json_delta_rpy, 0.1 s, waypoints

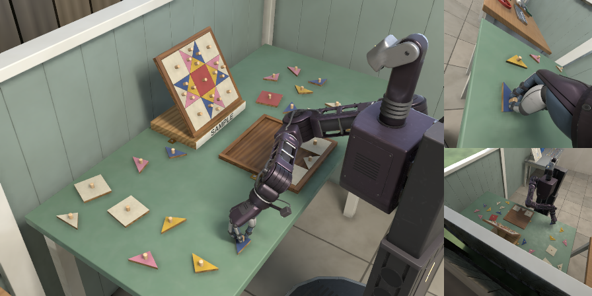R 249 296 25, 0 0 -100, 42 91 0, 6, tips 13 28 105, 21 46 107, 6 47 106, -8 34 56, -18 33 50. Base. Camera -301 928 1011, 55 -55 -63, -70 -71 1

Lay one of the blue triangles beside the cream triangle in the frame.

{"arm": {"position": {"x": -0.1, "y": 0.0, "z": 20.0}, "rotation": {"roll": 0.2, "pitch": -0.1, "yaw": 0.2}, "grip": 0.00, "thumb": {"thumb_x": 0.0, "thumb_y": 6.0, "thumb_z": -2.0}, "index": {"index_x": -2.0, "index_y": -3.5, "index_z": -2.1}, "middle": {"middle_x": -1.0, "middle_y": -1.0, "middle_z": -1.0}, "ring": {"ring_x": 0.0, "ring_y": 0.0, "ring_z": -3.0}, "little": {"little_x": 0.0, "little_y": 0.0, "little_z": -2.0}}}
